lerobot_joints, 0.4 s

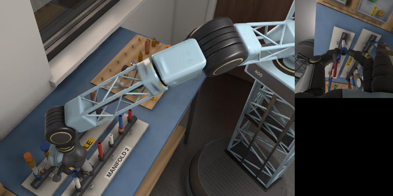R joints -1 65 -26 61 26 58 25, 918 -174 192, 1 -3 -100, 65 -76 3, 19, tips 0 -22 175, 30 106 172, 0 20 178, -30 95 176. Torso joints 710. Base. Camera 1024 362 1154, -40 -52 -75, -81 59 2
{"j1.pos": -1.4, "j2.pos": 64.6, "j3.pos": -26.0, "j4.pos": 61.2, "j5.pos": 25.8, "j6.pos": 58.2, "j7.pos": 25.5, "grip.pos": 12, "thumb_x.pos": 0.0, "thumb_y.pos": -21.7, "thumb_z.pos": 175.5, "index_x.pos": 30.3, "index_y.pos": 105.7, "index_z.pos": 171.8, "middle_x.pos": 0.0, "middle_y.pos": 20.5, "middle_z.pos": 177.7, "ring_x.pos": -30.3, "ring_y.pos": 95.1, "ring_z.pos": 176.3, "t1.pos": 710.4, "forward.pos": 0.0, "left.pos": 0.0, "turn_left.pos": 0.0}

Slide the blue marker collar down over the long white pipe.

{"j1.pos": -1.0, "j2.pos": 66.8, "j3.pos": -25.3, "j4.pos": 60.8, "j5.pos": 26.2, "j6.pos": 56.3, "j7.pos": 25.4, "grip.pos": 3, "thumb_x.pos": 0.0, "thumb_y.pos": -12.7, "thumb_z.pos": 172.2, "index_x.pos": 30.3, "index_y.pos": 107.1, "index_z.pos": 171.2, "middle_x.pos": 0.0, "middle_y.pos": 6.2, "middle_z.pos": 172.4, "ring_x.pos": -30.3, "ring_y.pos": 94.8, "ring_z.pos": 176.5, "t1.pos": 710.3, "forward.pos": 0.0, "left.pos": 0.0, "turn_left.pos": 0.0}
